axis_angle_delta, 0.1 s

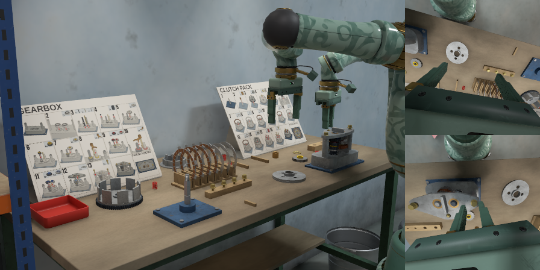R 381 23 160, -1 0 -100, -17 98 1, 28. L 379 274 218, 1 0 -100, 0 100 0, 110. Base. Camera -457 1378 466, 72 -66 -22, -67 -74 0

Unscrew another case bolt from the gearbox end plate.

right position: 0.0 0.6 -1.0; rotation: 0.00 0.00 -1.00 10.0
left position: 0.0 0.0 0.0
base: 0.0 0.0 0.0
